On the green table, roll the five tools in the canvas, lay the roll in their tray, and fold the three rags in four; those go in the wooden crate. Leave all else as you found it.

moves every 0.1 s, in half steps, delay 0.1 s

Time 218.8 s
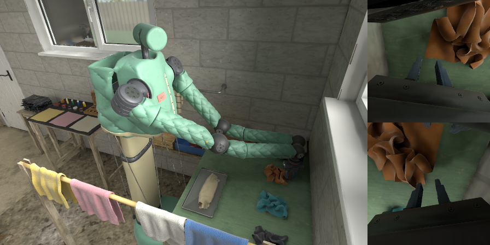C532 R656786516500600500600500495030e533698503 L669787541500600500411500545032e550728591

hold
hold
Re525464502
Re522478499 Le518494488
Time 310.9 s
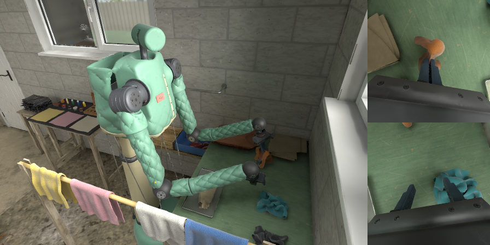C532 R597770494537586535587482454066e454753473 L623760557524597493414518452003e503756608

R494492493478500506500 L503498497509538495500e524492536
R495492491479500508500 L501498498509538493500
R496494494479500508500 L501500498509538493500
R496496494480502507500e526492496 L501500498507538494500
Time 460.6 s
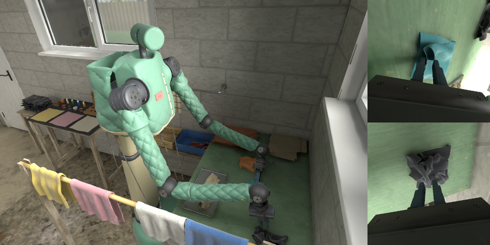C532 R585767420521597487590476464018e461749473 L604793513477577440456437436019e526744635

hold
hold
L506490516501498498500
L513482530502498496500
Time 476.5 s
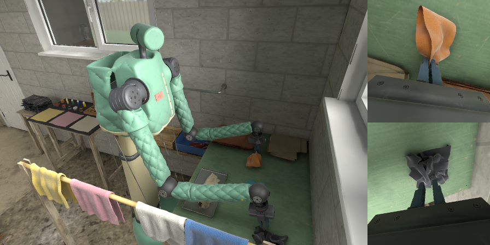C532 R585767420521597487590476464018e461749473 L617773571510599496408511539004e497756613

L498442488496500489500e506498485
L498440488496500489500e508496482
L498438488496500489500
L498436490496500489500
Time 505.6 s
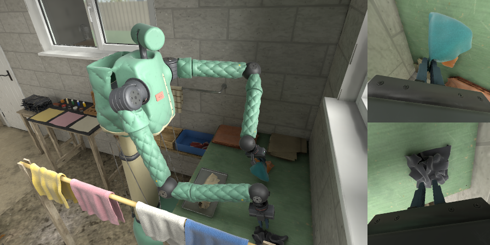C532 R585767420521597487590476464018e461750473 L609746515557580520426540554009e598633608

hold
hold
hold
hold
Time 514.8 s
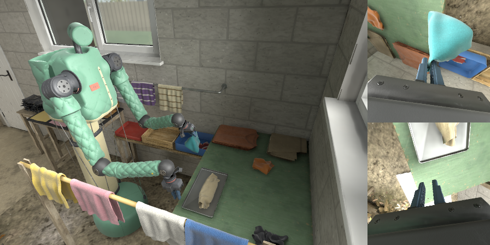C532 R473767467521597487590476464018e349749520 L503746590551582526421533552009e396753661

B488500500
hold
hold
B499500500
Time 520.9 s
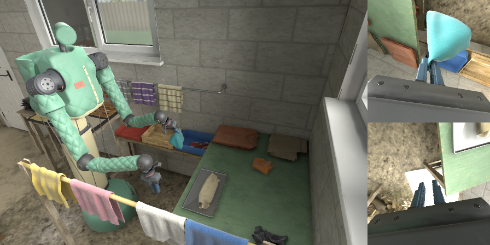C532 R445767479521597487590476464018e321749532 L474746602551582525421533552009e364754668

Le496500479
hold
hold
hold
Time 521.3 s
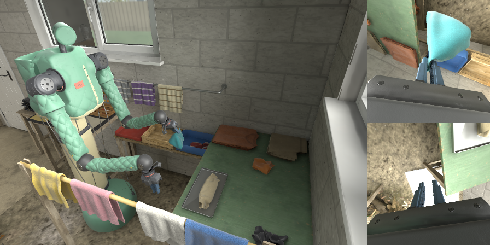C532 R445767479521597487590476463018e321749532 L474746601551582526421533552009e361755663

hold
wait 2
L497498503
L494500508
L488506517503500499500e491502501
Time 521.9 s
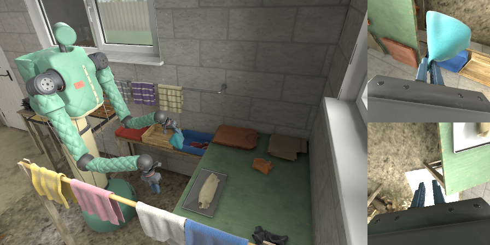C532 R445767479521597487590476464018e321749532 L474746602551582526421533552009e360755664

L480510526506498496500e477506503
L470516535509498495500e466510509
L464518543513498495500e457512514
L457520554515496496500e447512516
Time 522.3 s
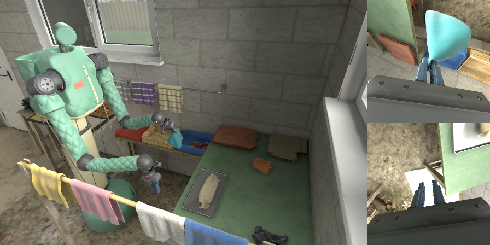C532 R445767479521597487590476464018e321749532 L470749607553580530421532552009e355756666

L451522559515496496500e437512521
L444522565518496495500e431512525
L440518570520496493500e424512526
L435514574520496493500e418510528
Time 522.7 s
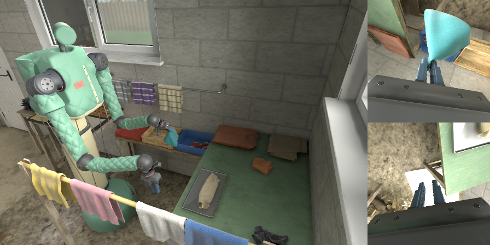C532 R445767479521597487590476464018e321749532 L458754621555572542421529554009e336760673

L433510576522496494500e418506528
L431508575522496494500e418502530
L432502573522496494500e420498529
L435498570521496496500e425496527
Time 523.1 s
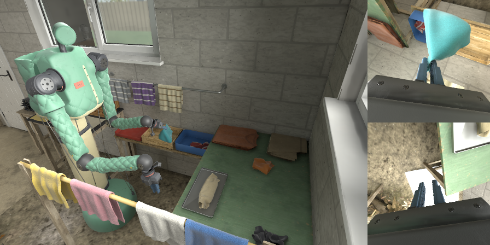C532 R445767479521597487590476464018e321749532 L446756635557564552421524556009e321761678

L437494565521496496500e431494525
L441492562520498498500e436492523
L448490554519498497500e444492519
L457490545514498497500e455492513
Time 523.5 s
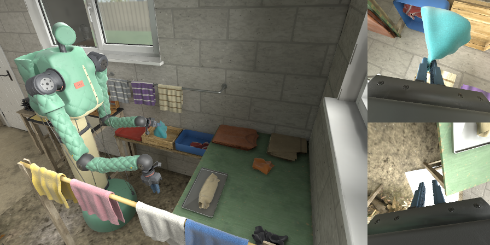C532 R445767479521597487590476464018e321749532 L432755649557553562420517558009e302759686

L463490534512498498500e466494509
L474492526509498499500e478496506
L485494515507500499500e490498502
L492496508
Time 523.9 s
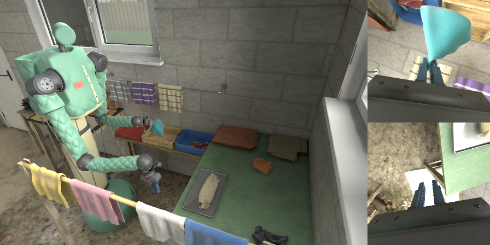C532 R445767479521597487590476464018e321749532 L426754654557548566420514559009e295757689

hold
hold
hold
L499498502
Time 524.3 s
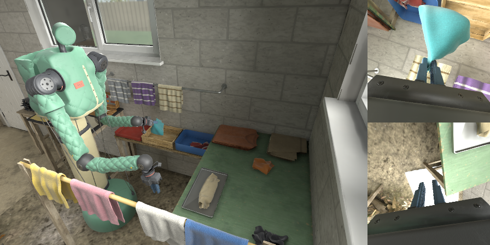C532 R445767479521597487590476464018e321749532 L426753655557548567420514559009e294757689

hold
L501498503
hold
hold
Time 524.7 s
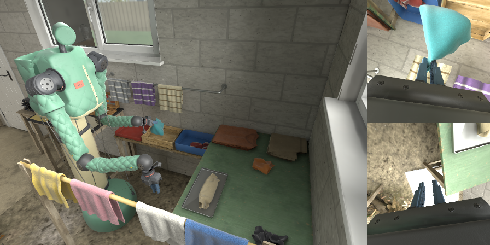C532 R445767479521597487590476464018e321749532 L426753655557548567420514559009e294757689

hold
hold
hold
hold
L487508525499498502500
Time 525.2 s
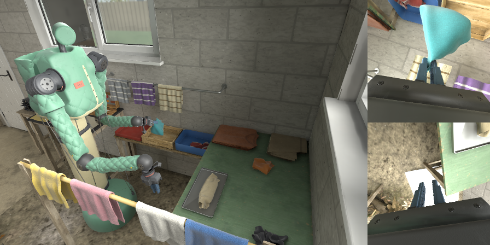C532 R445767479521597487590476464018e321749532 L426753655557548566420514559009e295757689

L476518546499498506500
L469524556499498506500
L470524555499498506500
L472522555499498506500
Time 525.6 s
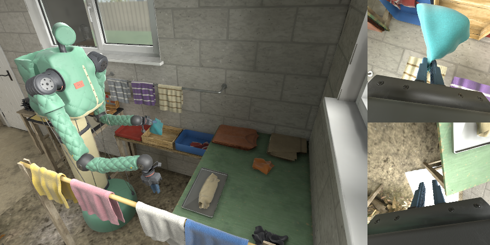C532 R445767479521597487590476464018e321749532 L421758665554550567419511558009e288755696

L472522555499498508500
L473522554499498506500
L473522554499496506500
L474522556499496506500
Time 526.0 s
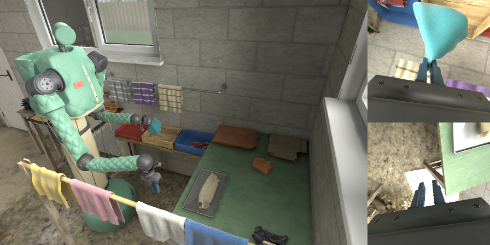C532 R445767479521597487590476464018e321749532 L417762674551553568418507557009e283752701

L474522556499498508500
L474520554499498506500
L474520556499498506500
L474522556499498506500
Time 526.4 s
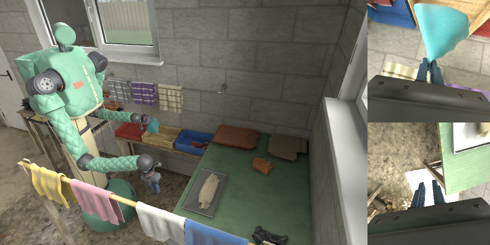C532 R445767479521597487590476464018e321749532 L412767686547556568417504555009e276748708

L476522555499498508500
L476520555499498508500
L476520555499496508500
L476520557501496509500
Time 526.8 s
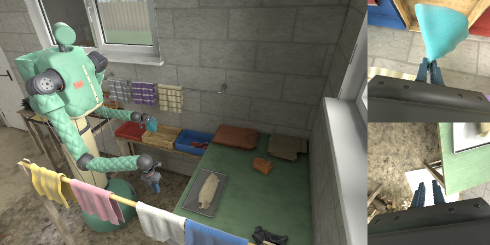C532 R445767479521597487590476464018e321749532 L407772697543559568416499554009e271744715

L476520555501498509500
L478520556499498506500
L477520558499498506500
L478518556499496508500
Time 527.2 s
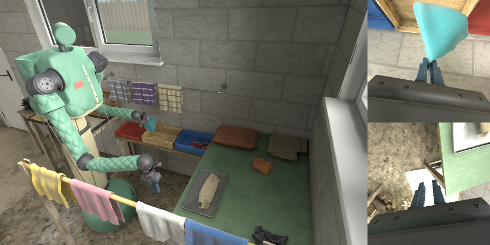C532 R445767479521597487590476464018e321749532 L403777709539561569415495552009e266740721

L478518556499496508500
L479518554499498508500
L482518553501498507500
L488510534500498504500
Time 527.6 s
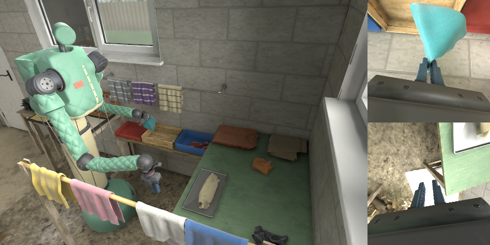C532 R445767479521597487590476464018e321749532 L399781721534564569414490551009e263736727

L494502513
hold
hold
hold
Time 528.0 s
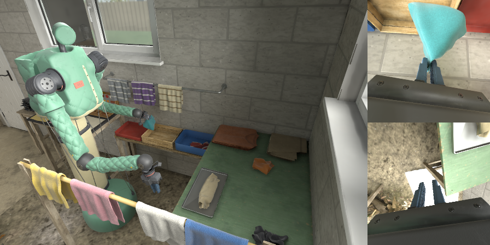C532 R445767479521597487590476464018e322749532 L398782724532564570414489550009e262734729

hold
L496496498
L497496497
hold
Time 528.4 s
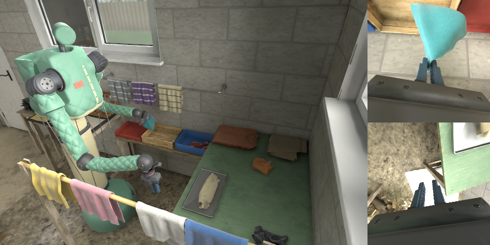C532 R445767479521597487590476464018e321749532 L398782723532564570414489550009e262734729

hold
hold
hold
hold
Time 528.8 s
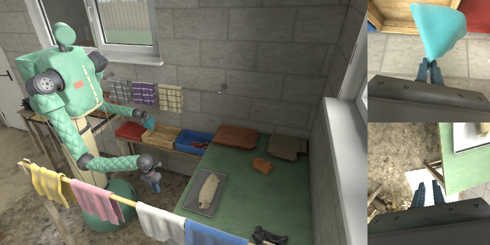C532 R445767479521597487590476464018e321749532 L398782723532564570414489550009e262735729

hold
hold
hold
hold
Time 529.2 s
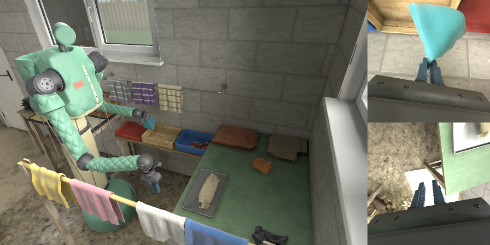C532 R445767479521597487590476464018e321749532 L398782723532564570414489550009e262735729

hold
hold
hold
hold
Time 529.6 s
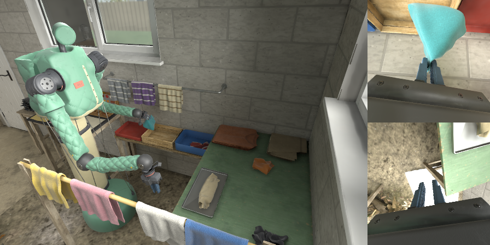C532 R445767479521597487590476464018e321749532 L398782723532564570414489550009e262735729

hold
hold
L493520510504498502500
L489544521507494505500
L486554529508492506500
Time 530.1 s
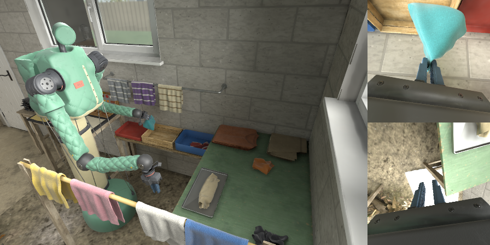C532 R445767479521597487590476464018e321749532 L397785725531563571414487549009e263735728

L487548529508492506500
L489542530509492504500
L490536533509492504500
L491530535507494505500
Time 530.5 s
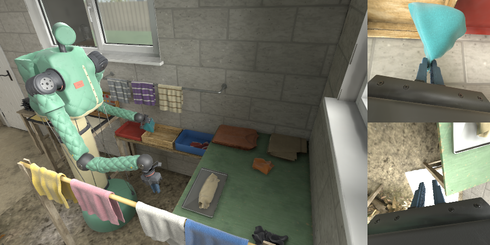C532 R445767479521597487590476464018e321749532 L395795731524560576412481543009e265737727

L493524543504496506500
L495518548502496505500
L496516550502496505500
L497516549502496505500
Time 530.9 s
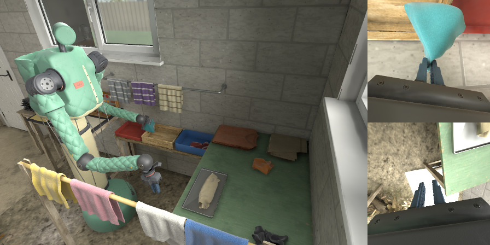C532 R445767479521597487590476464018e321749532 L394800739520558579411477539009e266736729

L497514542502496505500
L497514532500496504500
L498516521500498504500
L504516506499498508500
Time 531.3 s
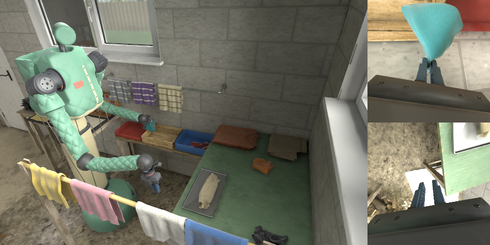C532 R445767479521597487590476464018e321749532 L394805748515558580411473536009e268736732

L510520491496498509500
L519520482493498510500
L522522479492500509500
L522520479492502509500
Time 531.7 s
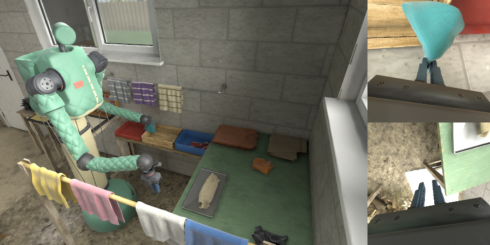C532 R445767479521597487590476464018e322749532 L396809747511561579412469536009e273739731

L519518480492504509500
L519518480492506509500
L519518482492506509500
L516516483492506509500
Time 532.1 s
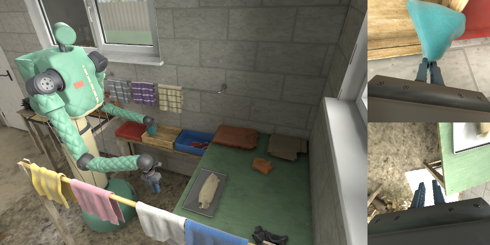C532 R445767479521597487590476464018e321749532 L401813743508566575416465540009e279742730

L518514484492506509500
L518514484492506509500
L515512485492506509500
L509506489e517508492
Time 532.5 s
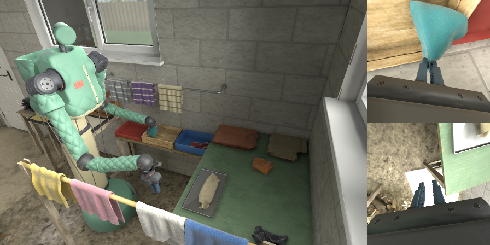C532 R445767479521597487590476464018e321749532 L406818739506571570421461547009e285744730

hold
hold
L497496501500500500500
hold
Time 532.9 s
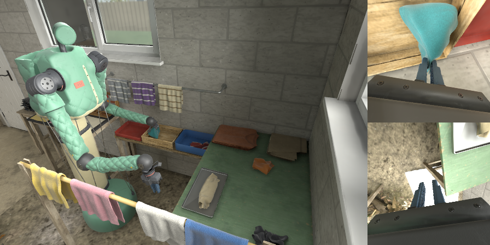C532 R445767479521597487590476464018e321749532 L407819738506572569422461548009e285744729

hold
hold
hold
hold
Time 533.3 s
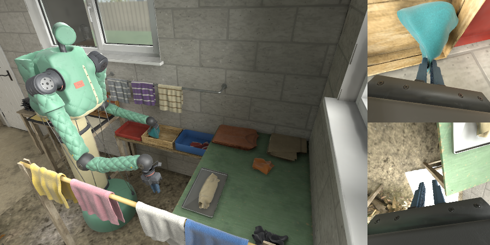C532 R445767479521597487590476464018e321749532 L407819739506573569422460548009e285744729

hold
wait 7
L498506506494496493500
L497516512487492486500
L497520516483490484500
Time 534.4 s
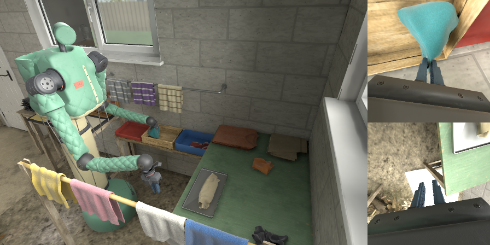C532 R445767479521597487590476464018e321749532 L407820739506574567420464548009e285744729

L500522515485490485500
L502524516486490487500
L502526516487492490500
L501526518486492492500
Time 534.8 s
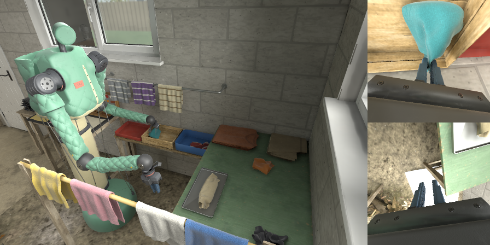C532 R445767479521597487590476464018e321749532 L407826743510581558413479545009e282744727

L501528518485492494500
L501528518485492494500
L502526516488492493500e507508488
L499524513490492493500
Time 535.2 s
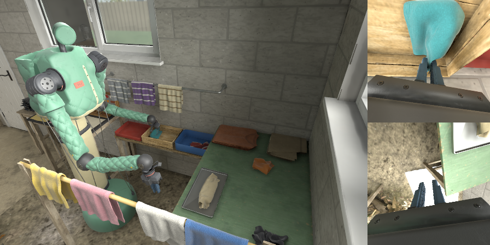C532 R445767479521597487590476464018e321749532 L408832747510585551410486542009e282744727

L500524511489494495500
L500524511490494498500
L501524509490494498500
L499524506488494497500
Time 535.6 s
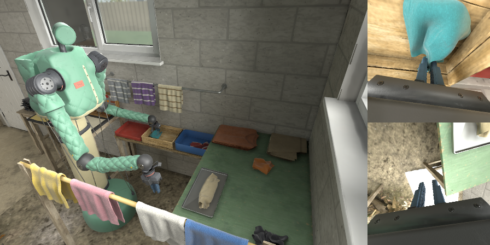C532 R445767479521597487590476464018e321749532 L408837749510589545408492538009e283745726

L498522506488496497500
L498512504
L497502501498498499500
hold
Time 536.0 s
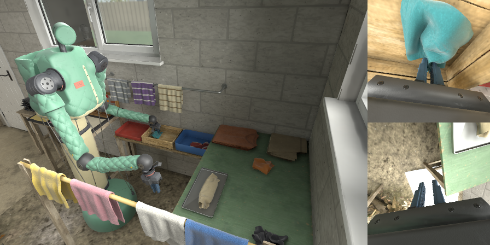C532 R445767479521597487590476464018e321749532 L408842750510591539407495536009e285745726

hold
L502484494497502497500
L504470491495504491500
L506462487493506491500e481492505
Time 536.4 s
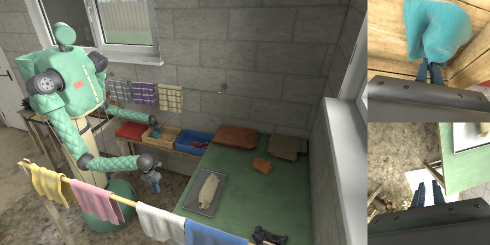C532 R445767479521597487590476464018e321749532 L409839749513592538407498537009e283745727

L506462487493506491500e483492504
L511464485491506490500e487492505
L511466485492506488500
L512466483490506487500
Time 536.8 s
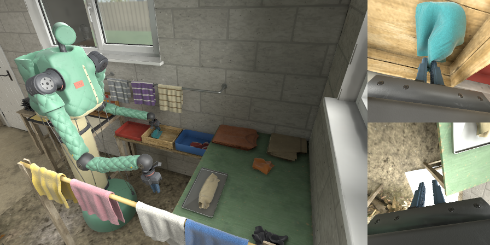C532 R445767479521597487590476464018e321749532 L410833747520592532409506540009e280743727

L513468484488506486500
L516468483485506485500
L516470483485506485500
L521468481486506483500
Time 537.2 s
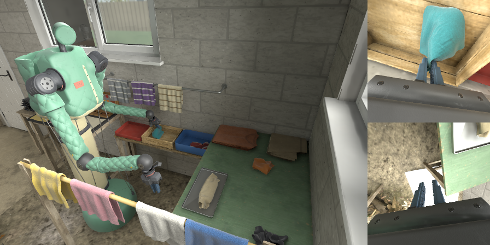C532 R445767479521597487590476464018e321749532 L414826743532592522412520543009e275740731

L522470479487508484500e496494509
L522472479487508484500
L521474481487506486500
L514482488491504492500
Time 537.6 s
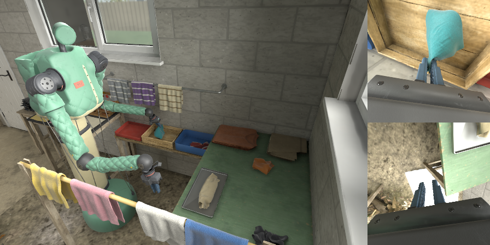C532 R445767479521597487590476464018e321749532 L419821739543590512417534545009e274738733

hold
L499496497
hold
hold
